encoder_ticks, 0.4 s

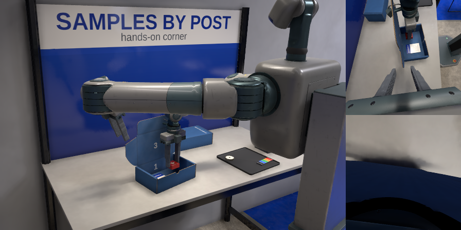R joints 78 9 -107 76 82 -69 70, 630 4 862, 0 0 -100, -1 -100 0, 48. L joints 88 46 -95 82 108 -70 -58, 689 258 1051, 2 -38 -92, -100 0 -2, 50. Torso joints 835. Base. Camera -475 1025 1589, 70 -65 -30, -67 -74 3
2935,2154,826,2910,2986,1269,2850,48,3046,2573,966,2985,3271,1257,1388,50,835,0,0,2048

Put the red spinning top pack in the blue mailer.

2899,2140,812,2864,2972,1304,2830,60,3045,2573,966,2985,3271,1258,1388,50,836,0,0,2048
